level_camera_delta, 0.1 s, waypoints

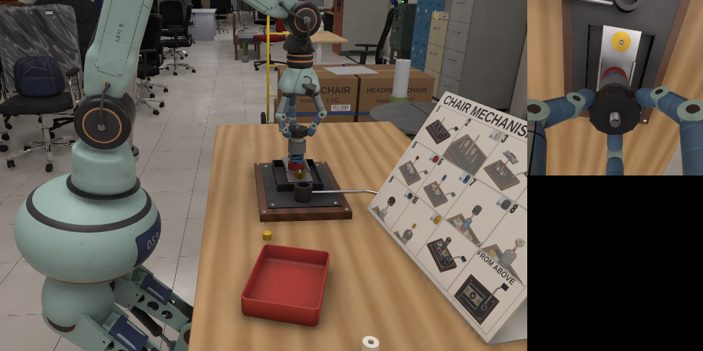R 80 313 1027, -1 100 1, -95 -1 31, 47, tips 0 -32 146, 28 15 146, -27 15 146. Base. Camera 1304, 0 39 92, 100 0 0

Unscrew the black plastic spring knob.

R499500500500554500508t500496500i504503500m496503500 B500500500
